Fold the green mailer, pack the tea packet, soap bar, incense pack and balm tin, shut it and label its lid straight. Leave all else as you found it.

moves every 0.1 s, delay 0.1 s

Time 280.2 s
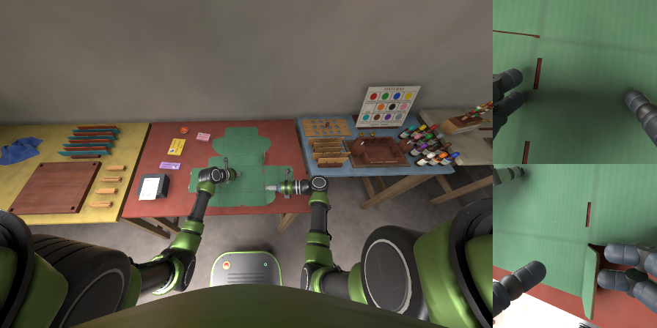C558 R534702342449580531586547520043t500468630i512532630m488524629e559655245 L480714369492586551600506507093t500556645i512446646m488446646e452655256

R459507501500504491500t500502500i500498500m500503501 Lm500500501
R459512501501505489500t500504500i500496500m500501501 Lt500505500
R462517502501505488500t500505500i500495500m500502501
R467522502501505487500t500503498i500498499m500497500
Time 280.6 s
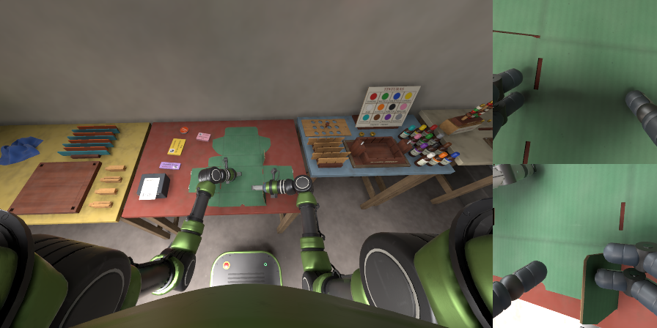C558 R521703343459585533591538517041t500469630i512530630m488524629e560655242 L480714369491586551600506507094t500556645i512446646m488446646e452655256

R475525502500505488500 Lt500505500
R483525501500505489500t500503499i500498500
R489520501500504492500i500498500m500497500
R494514501t500504500i500497500m500498500 Lt500504500
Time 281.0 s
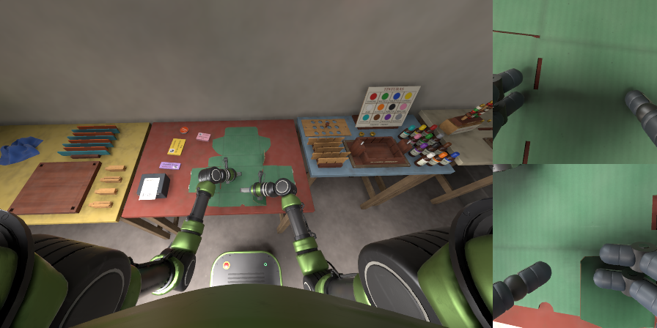C558 R512711343474590536597524511035t500473628i512528630m488522630e562655242 L480714369492586551600506507093t500556645i512446646m488446646e452655256

R497508501501501498500t500504499i500497499m500498499
Rt500504498i500496499m500498499
Rt500499502i500499501m500504502
R500498500t500493502i500504501m500510502
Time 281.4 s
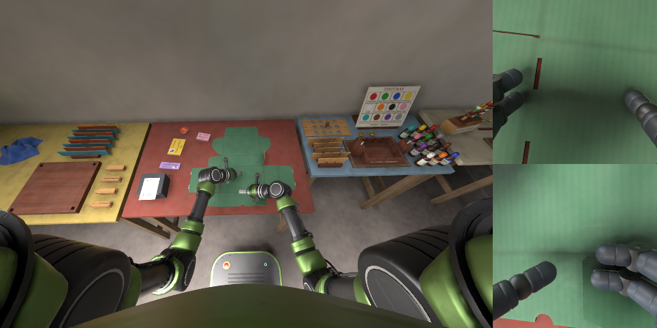C558 R510715343479590537598519509028t500477627i512524629m488520629e562655242 L480714369492586551600505507093t500556645i512446646m488445646e452655256

R497481500500501498500t500490502i500508501m500516502 Lm500501501
R497463501499501497500m500515501
R507451501500501497500m500512500
R521452503m500505500 Lt500504500
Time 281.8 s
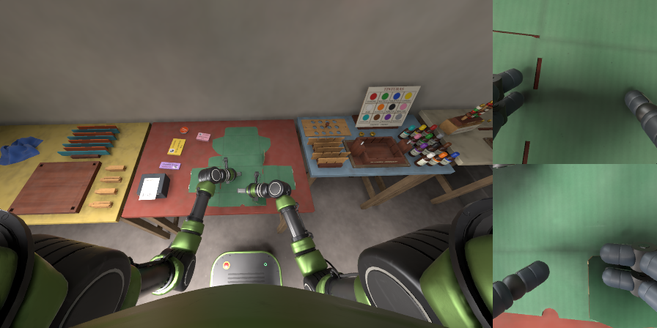C558 R509709343480591537598518509045t500469629i512529630m488532631e563655242 L480714369492586551600506507093t500556645i512446646m488445647e452655256

R535464510m500497499
R544478519499500499500m500494500
R549489527
R551496530500501498500
